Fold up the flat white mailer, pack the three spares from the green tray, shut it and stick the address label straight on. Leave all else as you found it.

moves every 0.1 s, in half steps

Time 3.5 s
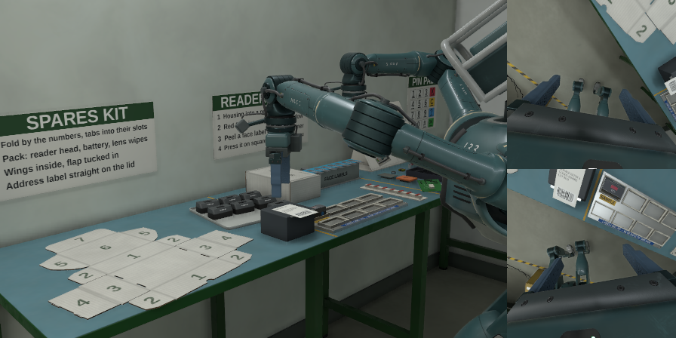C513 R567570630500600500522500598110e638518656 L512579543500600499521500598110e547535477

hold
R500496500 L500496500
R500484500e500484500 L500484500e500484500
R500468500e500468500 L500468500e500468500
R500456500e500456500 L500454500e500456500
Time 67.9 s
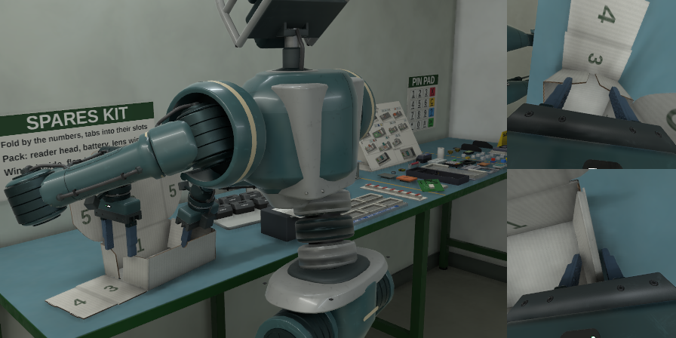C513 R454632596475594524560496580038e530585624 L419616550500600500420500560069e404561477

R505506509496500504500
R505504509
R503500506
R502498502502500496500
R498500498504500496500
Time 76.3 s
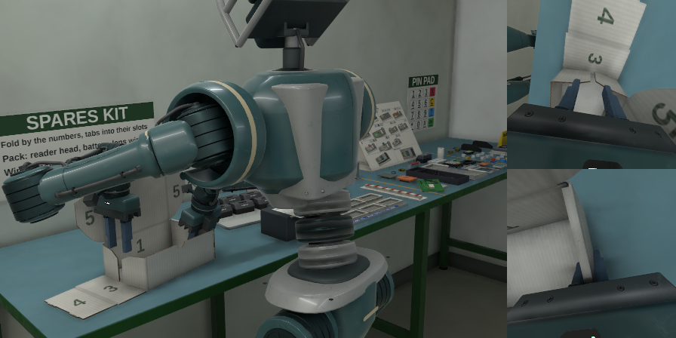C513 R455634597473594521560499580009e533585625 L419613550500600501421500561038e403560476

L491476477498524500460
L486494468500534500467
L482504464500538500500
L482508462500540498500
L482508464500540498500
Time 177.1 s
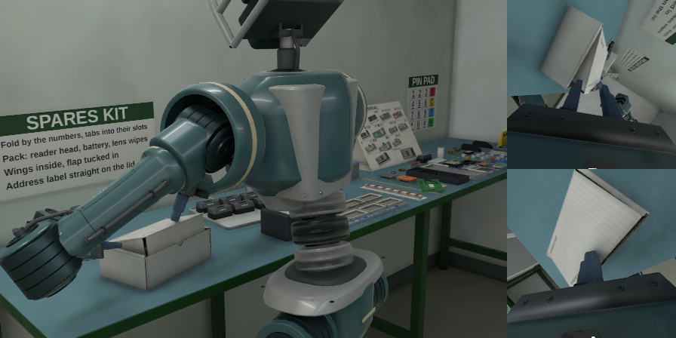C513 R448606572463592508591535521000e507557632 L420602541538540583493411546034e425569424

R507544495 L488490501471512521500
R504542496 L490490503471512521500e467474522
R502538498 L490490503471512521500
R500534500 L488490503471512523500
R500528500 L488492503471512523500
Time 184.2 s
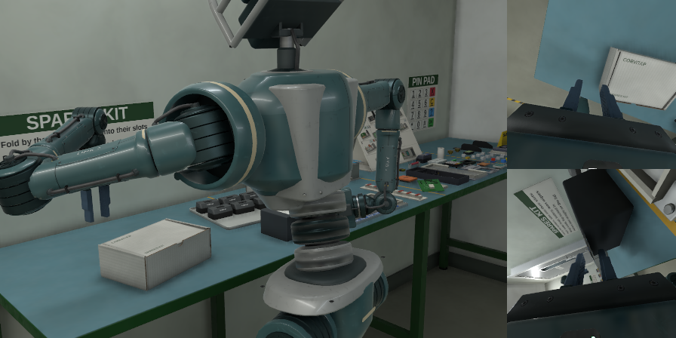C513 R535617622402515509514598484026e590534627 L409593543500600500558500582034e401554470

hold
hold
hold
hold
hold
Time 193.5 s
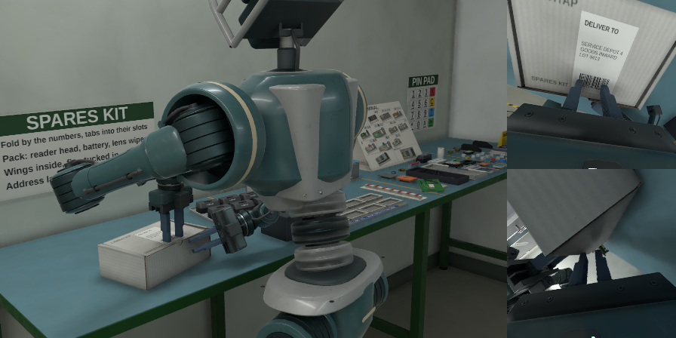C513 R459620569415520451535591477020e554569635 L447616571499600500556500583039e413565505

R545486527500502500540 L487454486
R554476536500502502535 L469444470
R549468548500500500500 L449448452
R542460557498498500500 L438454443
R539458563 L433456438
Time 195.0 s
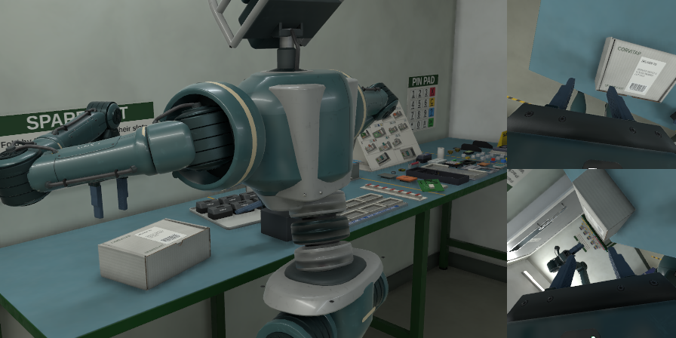C513 R483599599416519449535591476060e585540630 L417590544500600500556500583060e401551472

R509492513e509492495 L487494488
R509492511e506490497 L489492489
R507494509e500488500 L491494491e497490492
Re493492505
hold
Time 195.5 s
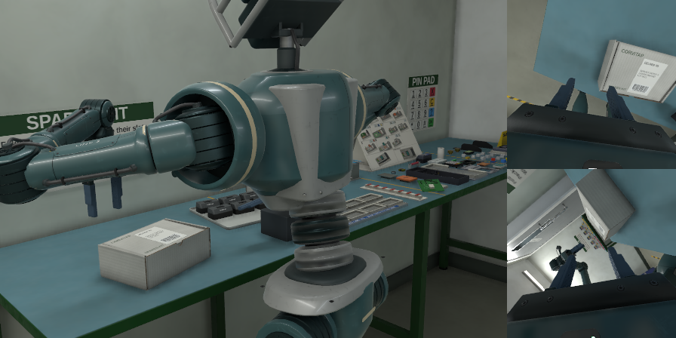C513 R485598601416519449535590476060e586537630 L415589541500600500556500583060e400549469

hold
hold
hold
hold
hold
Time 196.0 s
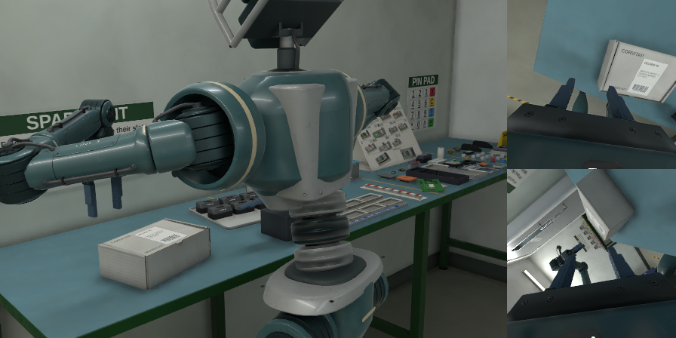C513 R485598601416519449535591476060e586537630 L415589541500600500556500583060e400549469

hold
hold
hold
hold
hold
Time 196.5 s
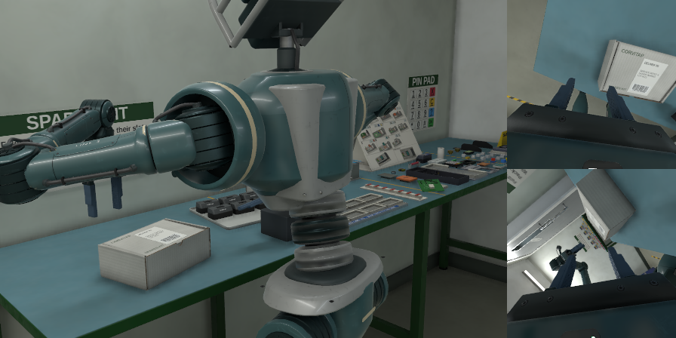C513 R485598601416519449535591476060e586537630 L415589541500600500556500583060e400549469

done
